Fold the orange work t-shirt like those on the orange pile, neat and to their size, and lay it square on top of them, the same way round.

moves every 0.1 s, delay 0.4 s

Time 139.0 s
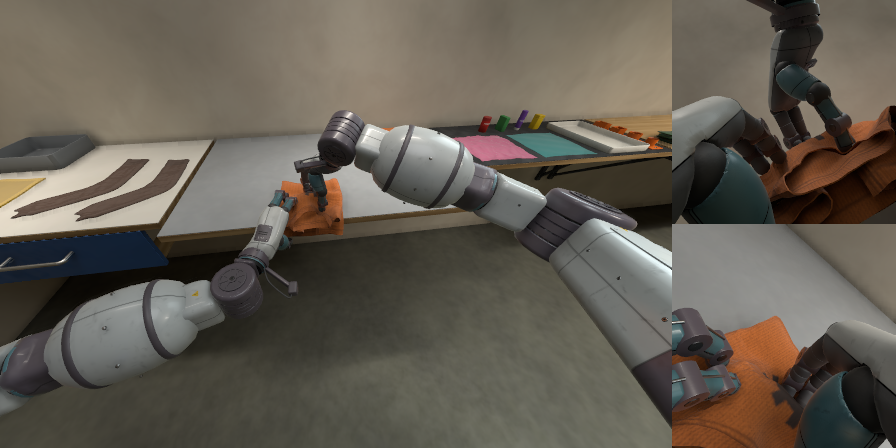C542 R485602389500600502453498588058t521519653i530596655m506598654e603569323 L469606371512558581491582443096t521500653i530384655m506384655e357592256 E492542

R502502497t501494500i500505500m500504500 L500493501
R502501497t501496500i500502500m500501500 L500492502
R501501497t501492500i500506500m500505500 L500493501
R501501497t500495501i500502500m500502501 L500493501
Rt500492501i500505500m500505501 L499493501
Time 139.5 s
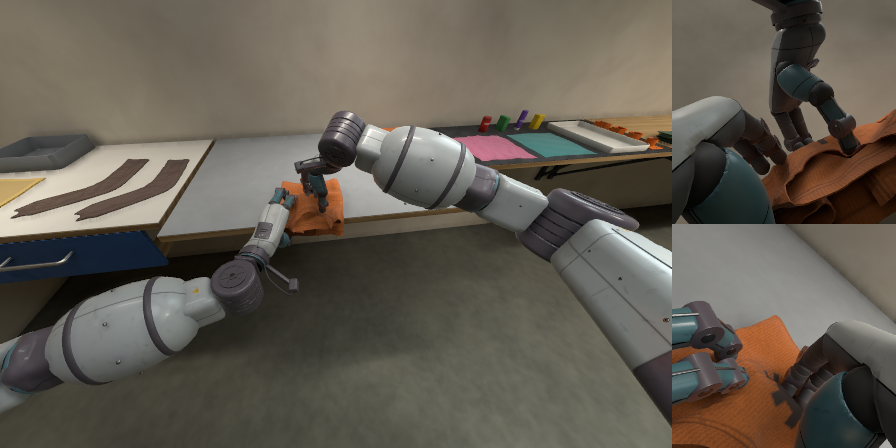C542 R486602388500600502452498588064t521517653i530601655m506601654e604569322 L469605371512558581491582443096t521500653i530384655m506384655e358592256 E492542

R501501497t500495500m500503500 L499493502
R501502497t500492500i500507500m500506500e503497499 L500493502e499494503
R501502497t500493499i500506499m500505499 L500494502e499494504
R501501497t500490499i501509499m500508499 L500495501
R501502497t500489499i501509500m500507500 L500498500
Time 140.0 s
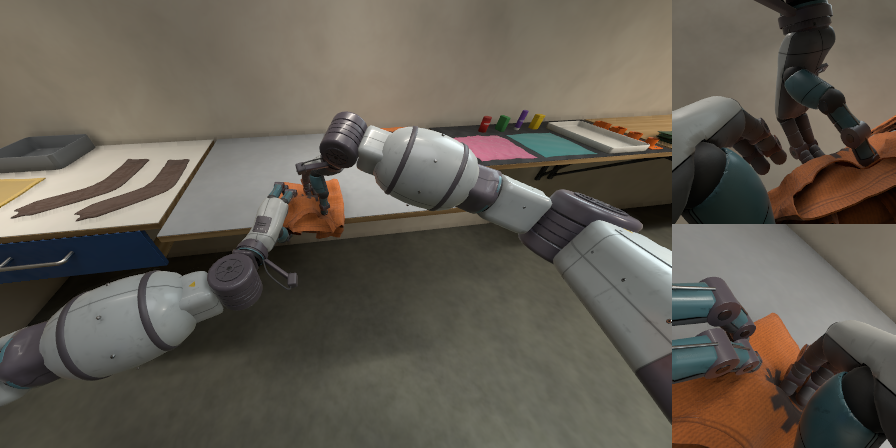C542 R486602387500600502453498588075t522510654i530605655m506606655e605569322 L469601372512558581491582443096t521500653i530384655m506384655e357590257 E492542

hold
Ri500504500
Rt500501500i500501500
Rt500513502i499493501m500496500
Rt501524502i499486502m500493500
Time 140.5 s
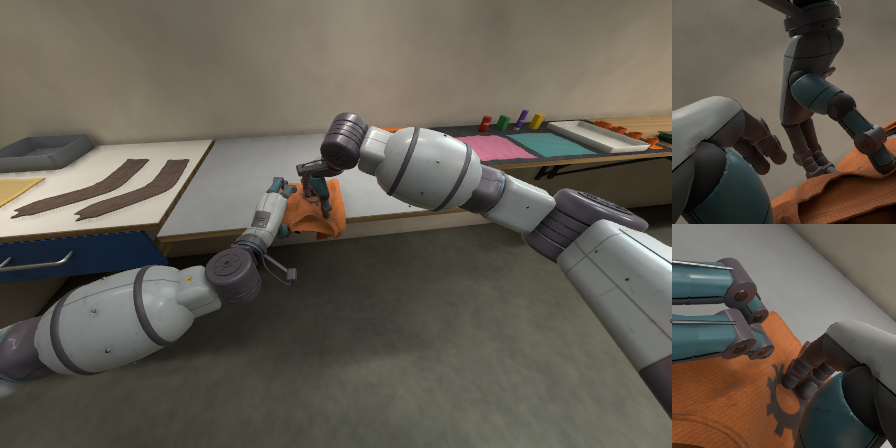C542 R487602386500600502453498588099t521498653i530618654m506617654e606569321 L469598372512558581491582443096t521500653i530384655m506384655e357588258 E492542

R500500500t501529501i499482501m500491500
Rt501521499i500487500
Rt500511499m500495500
Rt500505498i500494498m500491499
Rt500502499i500494499m500490499
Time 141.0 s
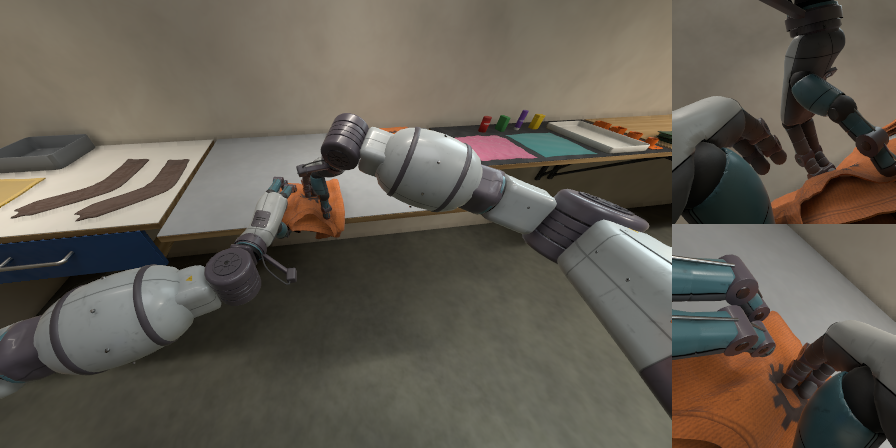C542 R487602385500600502452498588089t521504654i529613655m506614655e606569322 L469598372512557581491582443096t521500653i530384655m506384655e357588258 E492542

Rt500501499
Rt500502500i500495500m500494500
Rt500501500i501497500
hold
Rm500497500
